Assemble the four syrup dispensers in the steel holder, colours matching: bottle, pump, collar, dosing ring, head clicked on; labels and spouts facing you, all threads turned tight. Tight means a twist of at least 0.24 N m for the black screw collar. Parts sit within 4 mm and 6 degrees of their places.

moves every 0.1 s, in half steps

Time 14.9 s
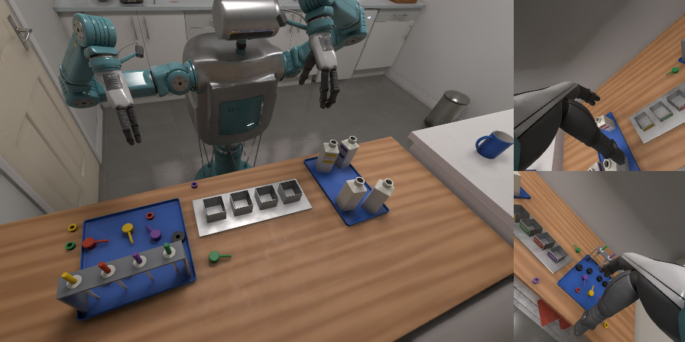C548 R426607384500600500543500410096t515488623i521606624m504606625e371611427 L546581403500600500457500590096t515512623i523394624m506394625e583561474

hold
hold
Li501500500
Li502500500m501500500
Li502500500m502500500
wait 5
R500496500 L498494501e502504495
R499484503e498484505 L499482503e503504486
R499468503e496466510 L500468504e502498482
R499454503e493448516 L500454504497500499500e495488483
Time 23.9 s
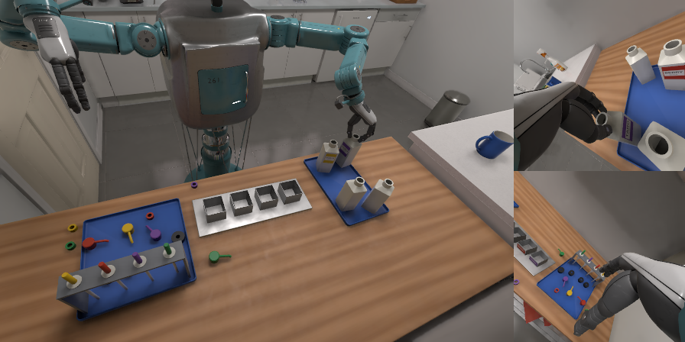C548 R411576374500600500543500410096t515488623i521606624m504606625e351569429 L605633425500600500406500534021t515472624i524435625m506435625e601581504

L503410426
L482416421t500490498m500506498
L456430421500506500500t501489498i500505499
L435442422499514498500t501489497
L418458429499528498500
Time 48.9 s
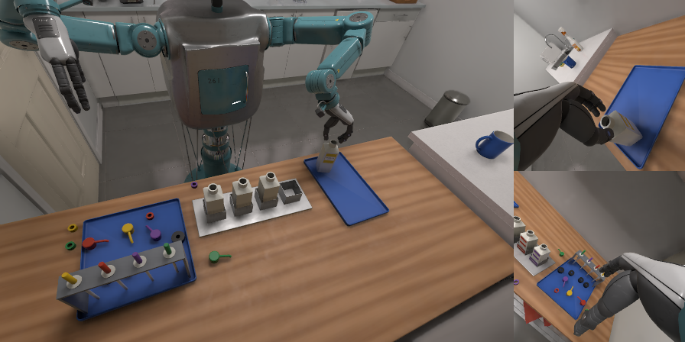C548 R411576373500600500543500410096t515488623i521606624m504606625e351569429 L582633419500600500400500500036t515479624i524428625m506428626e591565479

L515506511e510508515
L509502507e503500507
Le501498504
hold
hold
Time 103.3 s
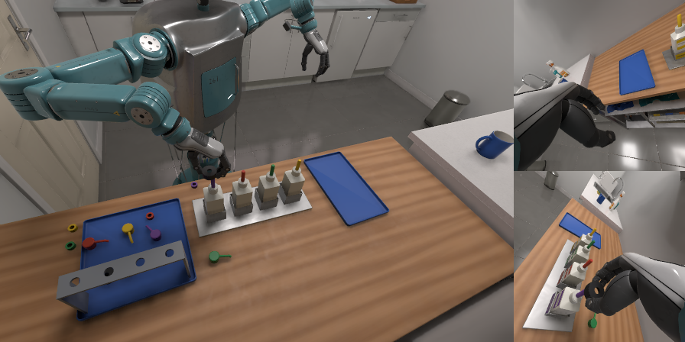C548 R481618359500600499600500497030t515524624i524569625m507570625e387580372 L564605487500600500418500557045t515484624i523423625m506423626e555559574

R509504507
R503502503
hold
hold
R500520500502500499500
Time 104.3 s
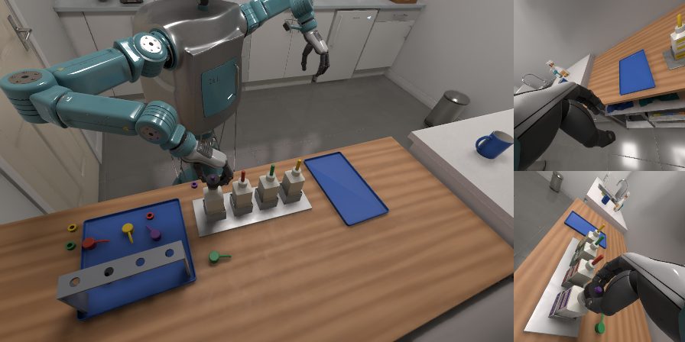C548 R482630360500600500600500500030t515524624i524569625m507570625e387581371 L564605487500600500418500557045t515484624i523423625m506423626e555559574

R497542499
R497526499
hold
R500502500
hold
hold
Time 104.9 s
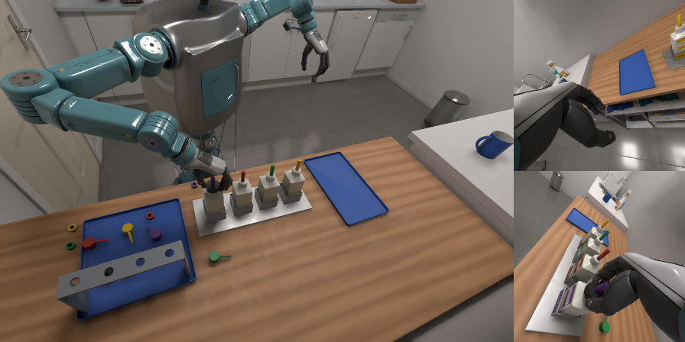C548 R481635360500600500600500500030t516524624i524569626m507570625e387581371 L564605487500600500418500557045t515484624i523423625m506423626e555559574

R500502500501534502500
R500502500501568502500t501511497m499494498
R500502500500584500500
R500502500500590500500t501511498i499495499
R500502500500594500500
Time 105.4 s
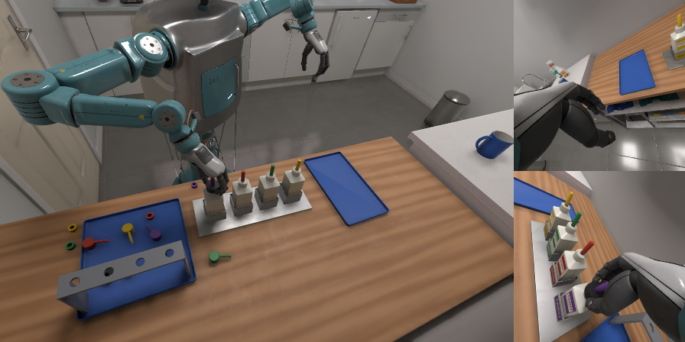C548 R481635360500600501580501439030t515524624i524569625m506570625e388582371 L564605487500600500418500557045t515484624i523423625m506423626e555559574

R502502499500596500500
R502502499500598500500e581550466
R500500500500598500500t501510498m500495499
R500500500499582503500t500505499i500498499m500498499
R500502500499558503500t500500499i500501500m500500499
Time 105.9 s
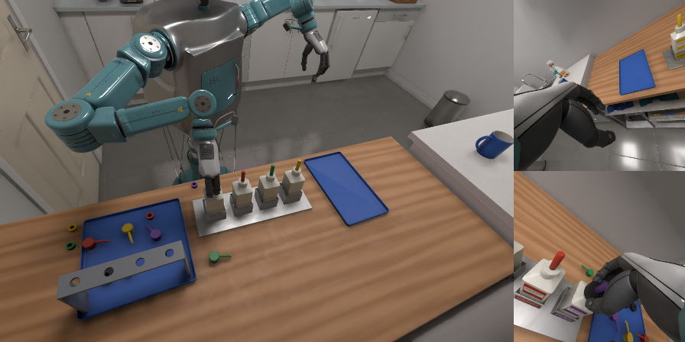C548 R482635359501600500511500401031t515523624i524569625m506570625e407593364 L564606487500600500418500557045t515484624i523423625m506423626e555559574

R501504502499506503500t500499500m500501500
R501502502501442502500t500499500i500502500m500502500
R498502501501402502500t500498500i500503500m500502500
R498500501500388500500t500497500i500504500m500503500
R500500500502392499500t500497500m500503500
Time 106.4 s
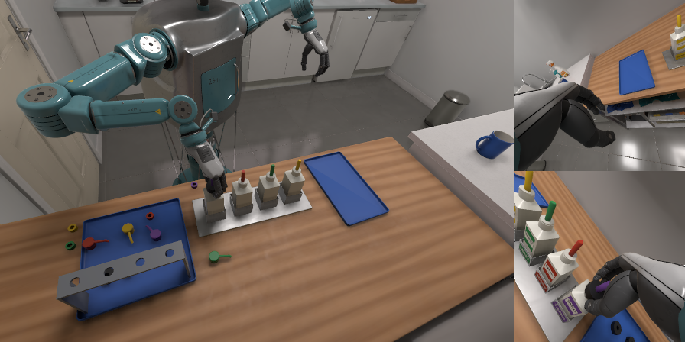C548 R481636360498600500568501427038t515520624i524573625m506573625e394587368 L564605487500600500418500557045t515484624i523423625m506423626e555559574

R500498500502400499500i500503500m500502500
R500498500501406497500t500499500
R499498498501412497500i500501500
R501498497501414497500
R502498499501412497500
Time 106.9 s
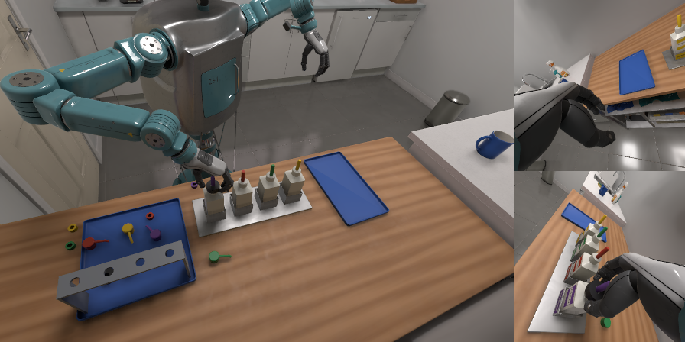C548 R481636360499600500600501501041t515519624i524575625m506575625e387582371 L564605487500600500418500557045t515484624i523423625m506423626e555559574

R502500499501406497500m501500500
R502498499500400500500
R501500502500394500500
R501500502500390500500e589540469
R501500502500388500500
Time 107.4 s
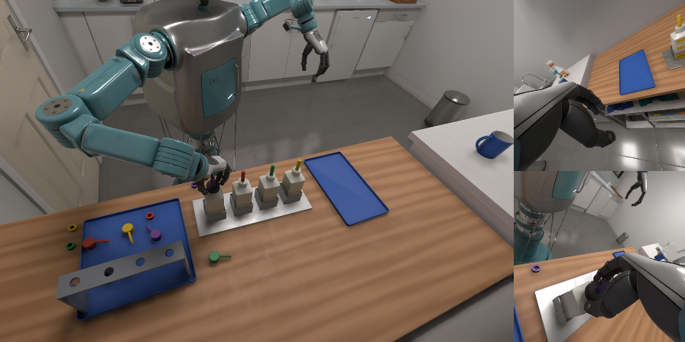C548 R482635359500600500558500582041t515519624i524575625m507575625e403591364 L564606487500600500418500557045t515484624i523423625m506423626e555559574

R500500500500388500500
R500502500501388502500
R500500500499392503500e594502493
R500500500498404501500e573476495
R500500500498416501500e554452496
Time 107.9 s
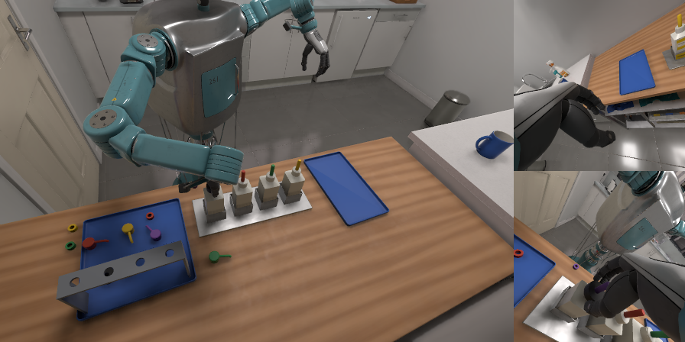C548 R482635360500600501466499594041t515519624i524575625m507575625e427594361 L564605487500600500418500557045t515484624i523423625m506423626e555559574

R500500500498428501500t500504500i500495500m500496500e540442497
R499500498498444501500t500505500e530450499
R499502498498462501500i500494500m500496500e515468500
R500502500500482500500t500504500i500494500m500496500
Rt500499500i500499500m500501500
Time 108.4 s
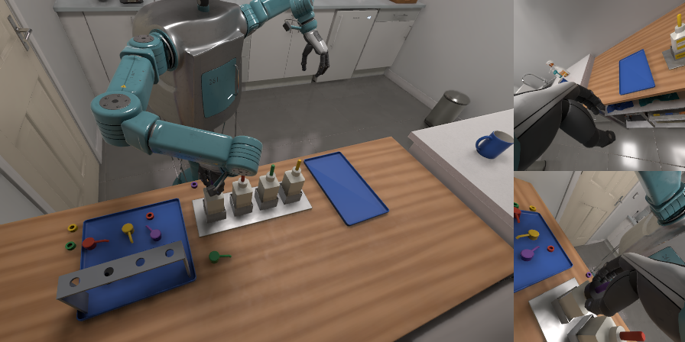C548 R482635360500600500434499575032t515522624i524569626m507570625e434583361 L564606487500600500418500557045t515484624i523423625m506423626e555559574

R500500500500500500500t500504499i499498499m500499499
Rt500509498i499497499m499498499
R500502500500518500500t501511498i499495499m499495499e496492500
R500500500500560500500
R497500499498594501500t501510498i499494499m500495499e441496498
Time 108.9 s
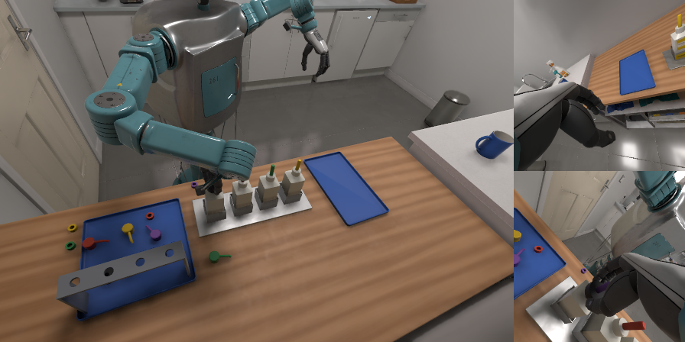C548 R482635360500600500458500591031t515524624i524569625m506570625e432583361 L564605487500600500418500557045t515484624i523423625m506423626e555559574

R497502499500608500500
R500500500500612500500
R500500500500612500500
R500500500499612498500
R500500500499612498500
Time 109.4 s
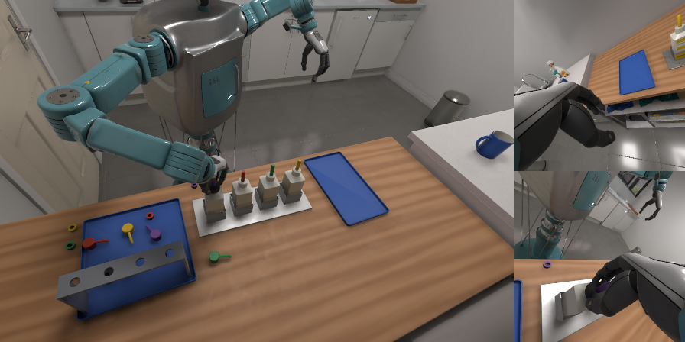C548 R482636359499600500557501582031t515524624i524569625m506570625e409584362 L564605487500600499418500557045t515484624i523423625m506423626e555559574

R500500500500610500500
R500500500500608500500
R500500500499604498500
R500500500499598498500
R500500500500592500500
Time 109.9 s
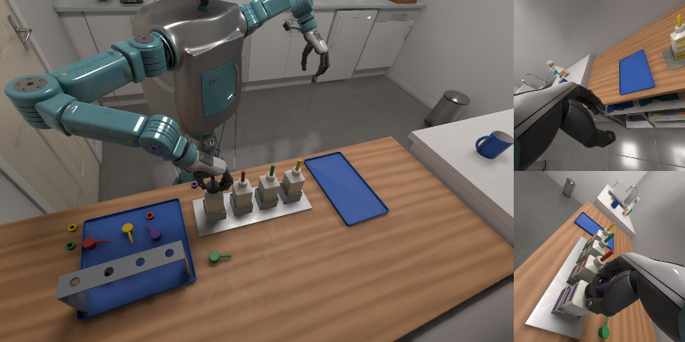C548 R481636360499600500600501502031t515524624i524569625m506570625e389584370 L564605487500600500418500557045t515484624i523423625m506423626e555559574

R500500500500590500500
R500500500500590500500
R500500500500592500500
R502500499500600500500
R501500497500606500500e567498463
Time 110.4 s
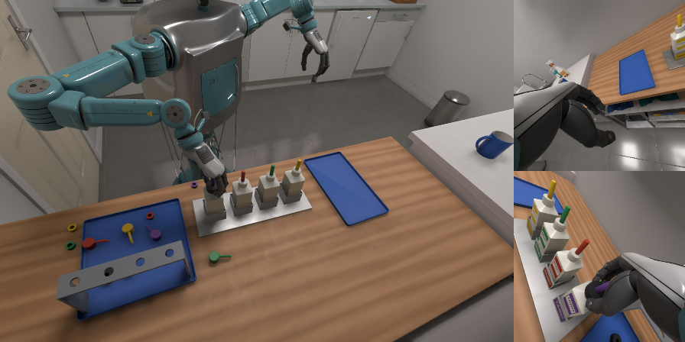C548 R481636360499600501566501425031t515524624i524569625m506570625e391584369 L564605487500600500418500557045t515484624i523423625m506423626e555559574

R501500497498610501500
R499498498498606501500t500507499i500496499m500497499
R500500500498580501500t500502500i500499500m500499500
R500500500498540501500t500499500i500501500m500501500
R500502500501474502500t501499500i500502500m500502500
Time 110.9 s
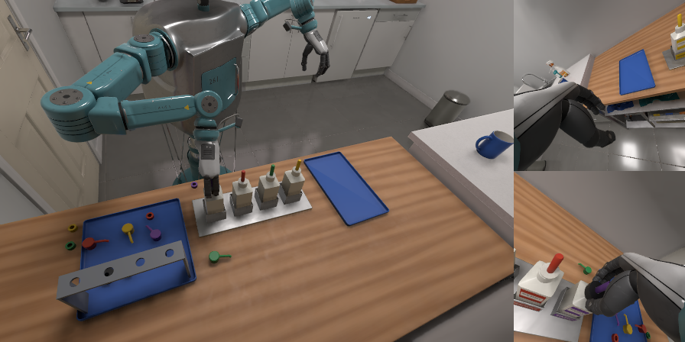C548 R482636360500600500509500400033t514522624i524570626m506571625e410584362 L564606487500600500418500557045t515484624i523423625m506423626e555559574

R500502500503418501500t501499500i500502500m500502500
R498500501500392500500t500498500i500503500m500503500
R498500501500388500500t500497500
R500500500502394499500t500498500i500503500
R499500498502402499500
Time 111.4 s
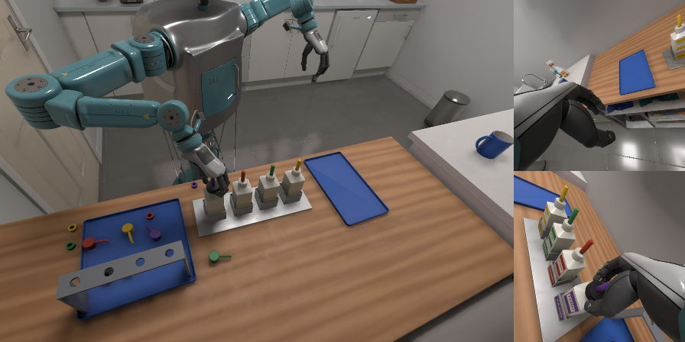C548 R481636360498600501585502448039t515519624i524574626m506574625e389584370 L564605487500600499418500557045t515484624i523423625m506423626e555559574

R499500498501406497500
R501498497501408497500
R501496497501410497500
R502500499501408497500
R500500500499402498500m500501500
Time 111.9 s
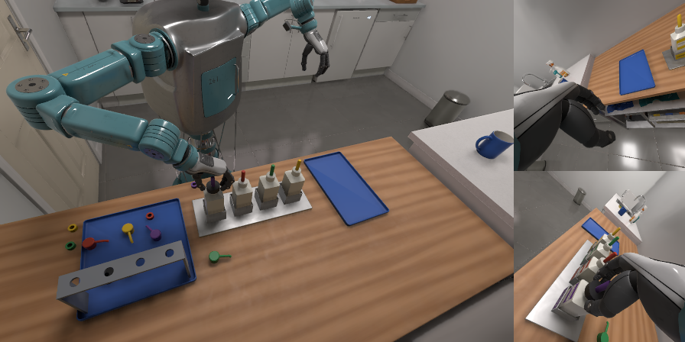C548 R481636359499600500596501530040t515519624i524575626m506574625e390584370 L564605487500600500418500557045t515484624i523423625m506423626e555559574

R500500500500396500500e568498466
R503500501500390500500
R503498501500388500500
R501500502500388500500e599498474
R500500500500388500500
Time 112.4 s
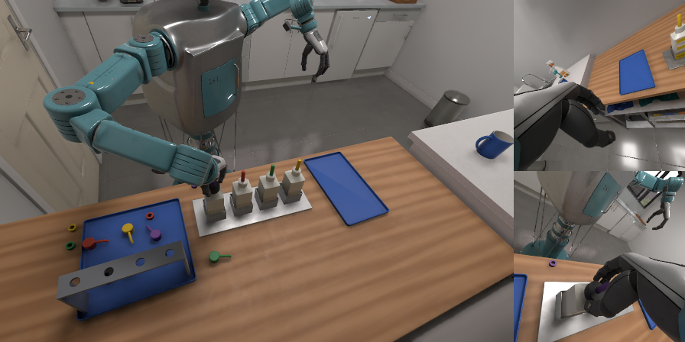C548 R482636359500600500526500597040t515519624i524575626m506575625e412583362 L564606487500600500418500557045t515484624i523423625m506423626e555559574

R500500500500388500500
R500500500501388502500
R500502500498392501500t500502500i500497500m500498500e580494501
R500502500498414501500t500505500i500494500m500495500
R498502501498444501500e531482503
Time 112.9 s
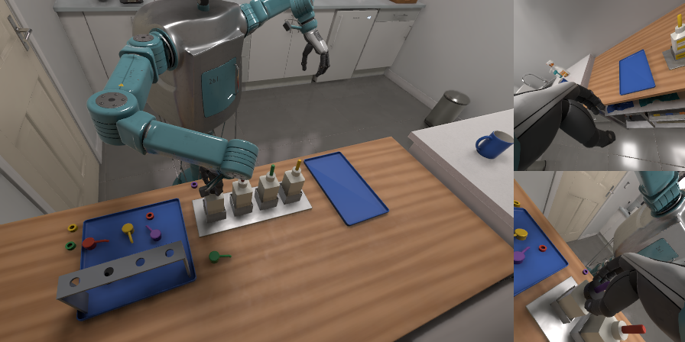C548 R482636360500600501440499580034t515522624i524571626m506572625e433583361 L564605487500600500418500557045t515484624i523423625m506423626e555559574

R497502499498472501500t500504500i500494500m500495500
Rt500499500i500499500m500495500
R500502500t500501500i499498500m500499500
Rt500506499i499496499m500499499
Rt500512498i499494499m500498499
Rt501512497i499494498m500496498
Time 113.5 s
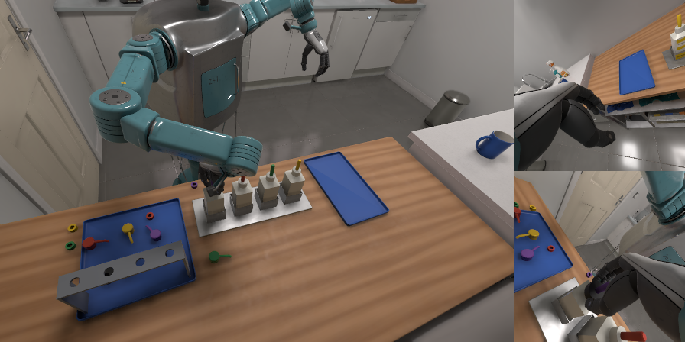C548 R482636360500600500434500575031t515523624i524569626m506570625e434581361 L564605487500600500418500557045t515484624i523423625m506423626e555559574

R500500500500520500500t501512497i499493498m500495498
R500500500500564500500m500495499
R500500500500598500500e443502497
R499500498500610500500t501511498
R500500500500612500500
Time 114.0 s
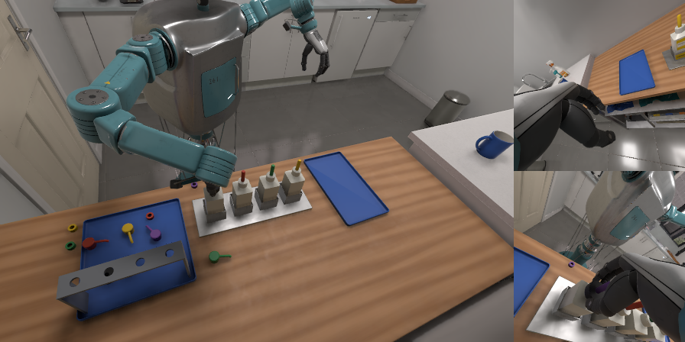C548 R482636359499600500500500600030t515523624i524568625m506569625e424582360 L564605487500600499418500557045t515484624i523423625m506423626e555559574

R500500500500612500500
R500500500500610500500
R500500500499610498500
R500500500497610499500
R499500498497610499500
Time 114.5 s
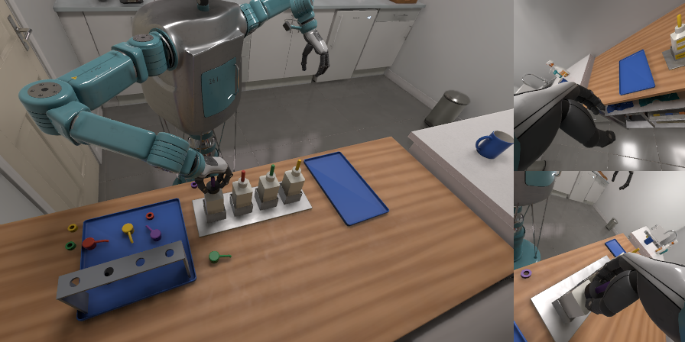C548 R482636359499600500585501552030t515523624i524568625m506569625e398583366 L564605487500600500418500557045t515484624i523423625m506423626e555559574

R500500500499604498500
R498500501499596498500
R498500501500592500500
R501500502500590500500
R501500502500590500500
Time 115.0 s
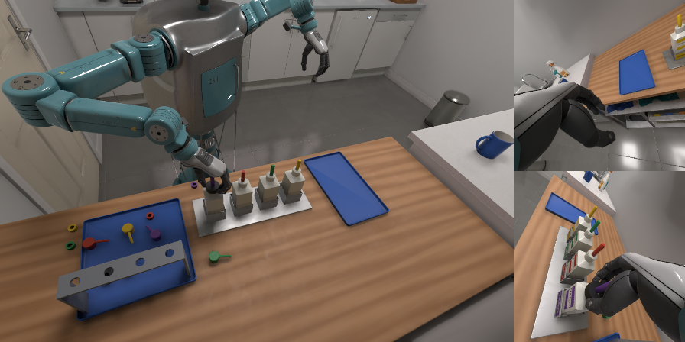C548 R481636360499600500595501468030t515523624i524568625m506569625e387583372 L564605487500600500418500557045t515484624i523423625m506423626e555559574

R500500500500592500500
R502500499499600498500
R502500499499606498500e571496463
R502500499498610501500
R501498497498604501500t501508499i500496499m500497499e601488462
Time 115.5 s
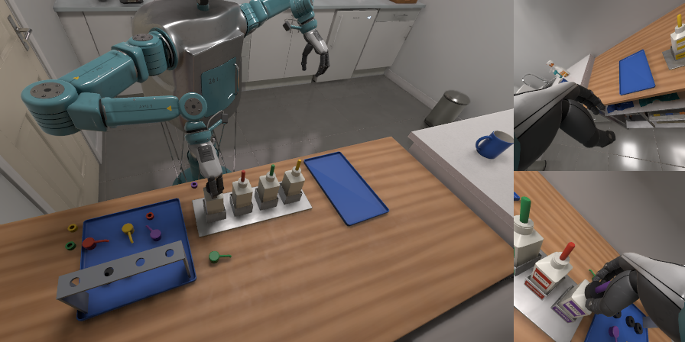C548 R482636360500600500530500405030t515523624i524568625m506569625e400583365 L564605487500600500418500557045t515484624i523423625m506423626e555559574

R500500500498578501500t500502500i500499500m500499500
R500500500499534503500t500499500i500501500m500501500
R500502500501468502500t500499500i500502500m500502500
R500502500503414501500t500498500i500502500m500502500
R498500501502390499500t500498500i500503500m500503500
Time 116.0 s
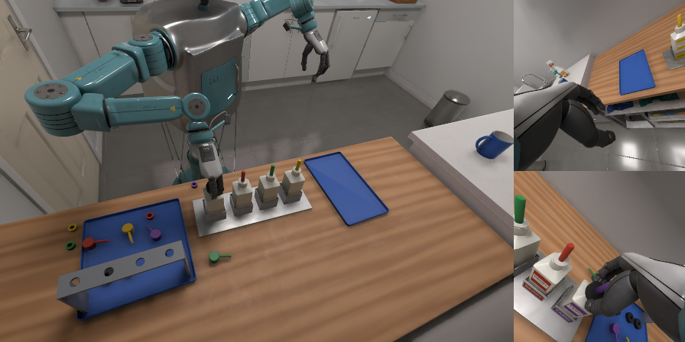C548 R482636360499600501544501410035t515521624i524571626m507572625e402583364 L564605487500600500418500557045t515484624i523423625m506423626e555559574

R497500499500388500500t500497500i500503500m500503500
R499500498500396500500t500498500i500503500
R500500500502402499500i500503500
R500498500501406497500m500501500
R499498498501410497500
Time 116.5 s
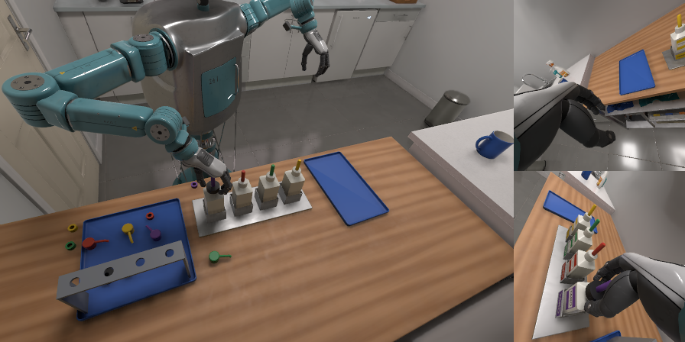C548 R481636360499600500598501481041t515519624i524575626m507575625e387584372 L564605487500600500418500557045t515484624i523423625m506423626e555559574

R501498497501410497500
R502500499501406497500
R502500499500402500500
R500500500500396500500e568494466
R501498502502390499500
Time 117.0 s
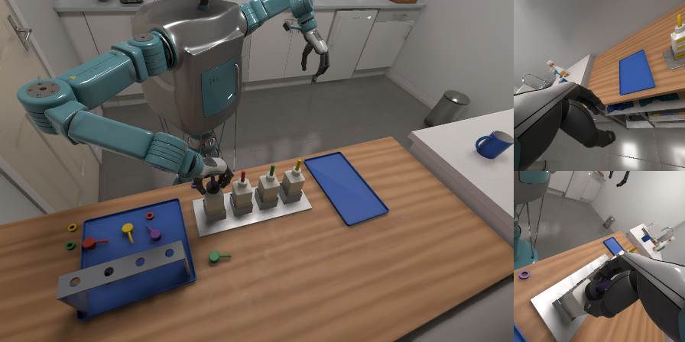C548 R481636359499600500576501565041t515519624i524575626m507575625e397583366 L564605487500600500418500557045t515484624i523423625m506423626e555559574

R503498501500388500500
R501500502500388500500e602492475
R501502502500388500500
R500500500500388500500
R500502500498388501500e591492496
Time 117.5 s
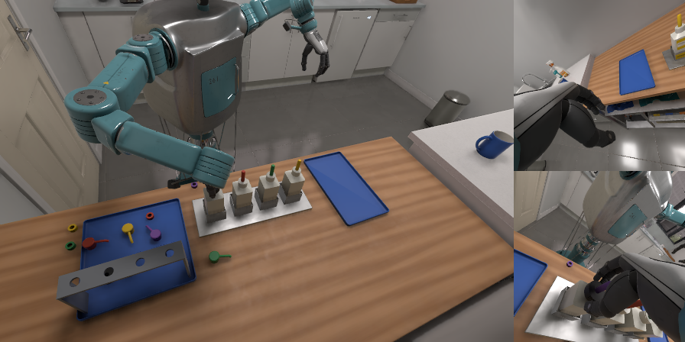C548 R482636360501600501483499599041t515519624i524575626m507575625e423582360 L564605487500600500418500557045t515484624i523423625m506423626e555559574

R500500500498392501500t500503500i500496500m500497500
R500500500498416501500t500506500i500494500m500495500
R498504501499448503500i500494500m500495500
R500504500499474503500t500505500i500494500m500495500
R500502500t500501500i500499500m500499500
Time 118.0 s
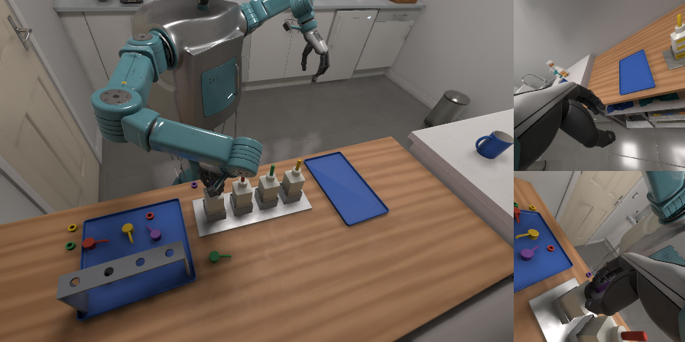C548 R482636360499600500434499575032t515523625i524569626m507570626e435581361 L564605487500600500418500557045t515484624i523423625m506423626e555559574

Rt500505499i499497499m500498499
Rt501510498i499496499m500496499
R499502498500508500500t501512497i499494498m500495498
R500500500499546498500
R500500500499588498500t501512497i499493498m500494498
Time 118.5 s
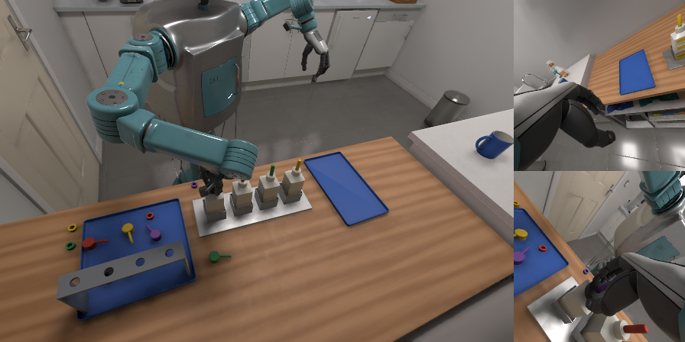C548 R482636360500600500453500588030t515524624i524569625m507570625e433581361 L564606487500600500418500557045t515484624i523423625m506423626e555559574

R499500498500608500500i499494499e428502498
R497500499500612500500
R500500500500612500500
R500500500500612500500
R500500500499612498500
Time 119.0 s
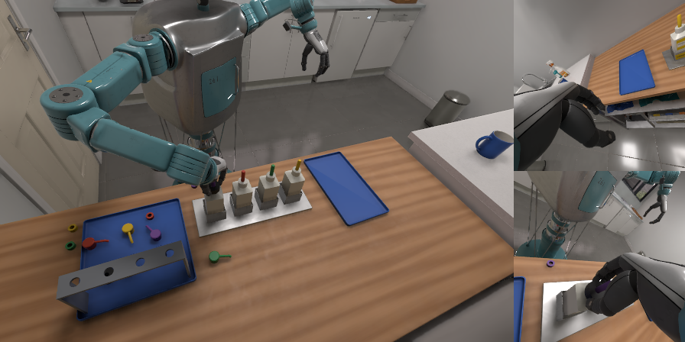C548 R481636359499600500551501586030t515524624i524569625m507570625e411583362 L564605487500600500418500557045t515484624i523423625m506423626e555559574

R500500500499610498500
R500500500499608498500
R500500500499608498500
R500500500499600498500
R500500500500594500500
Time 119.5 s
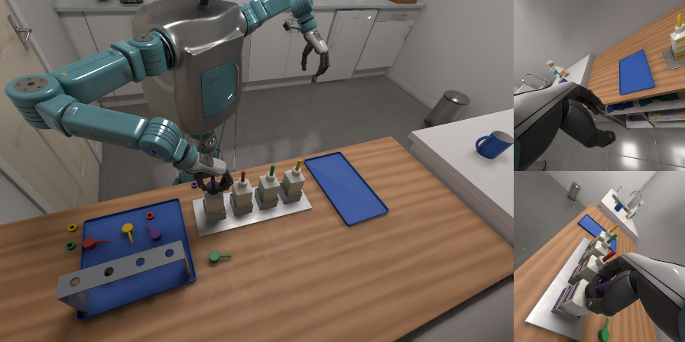C548 R481637359499600500600501507030t515524624i524569625m507570625e389583370 L564605487500600500418500557045t515484624i523423625m506423626e555559574

R500500500500590500500
R500500500500590500500
R500500500500590500500
R502500499500596500500
R502500499499604498500
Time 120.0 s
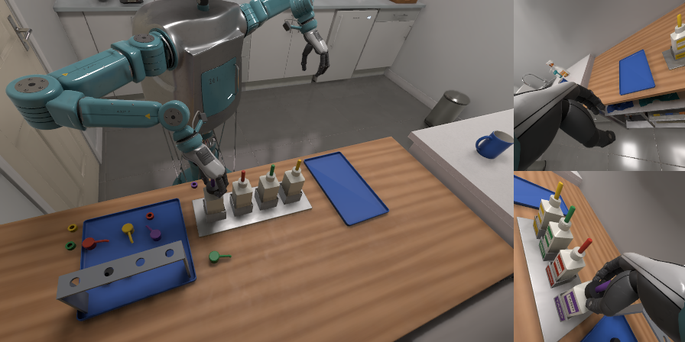C548 R481637360499600501571501429030t515524624i524569625m507570625e390584370 L564605487500600500418500557045t515484624i523423625m506423626e555559574

R501498497497610499500e585492460
R501498497498610501500t501510498i499495499m499495499
R501498497498588501500t501504500i500498500m500498500
R501502502500556500500t500499500i500501500m501500500e562492484
R500502500501494502500t500499500i500501500m500501500
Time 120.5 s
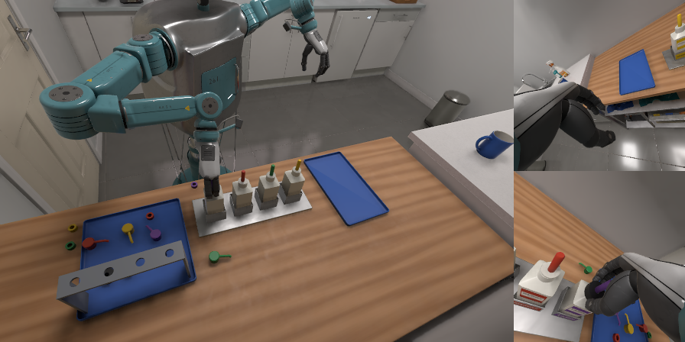C548 R482637360500600500507500400033t514522624i524570626m507571626e410582362 L564606487500600500418500557045t515484624i523423625m506423626e555559574

R500500500501432502500t500499500i500502500m500502500
R498500501500396500500t500498500i500503500m500503500
R497500499502388499500t500497500i500503500m500503500
R500500500502392499500
R500500500502400499500i500502500
